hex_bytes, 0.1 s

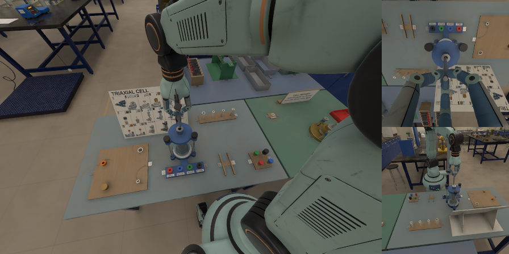R -49 361 323, 0 100 0, -94 0 35, 7, tips 0 -11 146, 10 6 147, -10 6 146. Base. Camera 718, 0 82 57, 100 0 0

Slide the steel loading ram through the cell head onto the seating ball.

7FD808816800800800FFF800800800800800800800800800800800800
